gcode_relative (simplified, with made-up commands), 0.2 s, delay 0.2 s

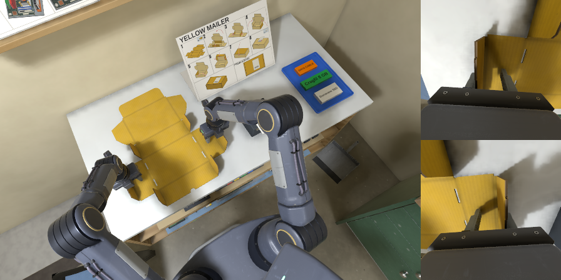R 537 -195 16, 0 9 -100, 0 -100 -9, 44. L 538 176 17, 0 -8 -100, 0 -100 8, 44. Base. Camera 119 29 1078, 36 -18 -92, -52 -86 -3

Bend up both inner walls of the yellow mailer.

T1 G91 G1 X0.4 Y4.2 Z20.8 A0.0 B0.0 C0.0 S44.2
T2 G91 G1 X0.9 Y-5.0 Z21.6 A0.0 B0.0 C0.0 S43.8
